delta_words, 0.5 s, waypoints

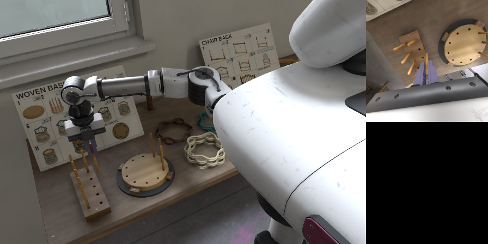R -324 653 752, 0 100 1, 92 0 38, 7. Base. Camera 813, -3 59 81, 100 5 0

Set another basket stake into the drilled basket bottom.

R right 174 down 2 near 5 tipnear 1 close 7
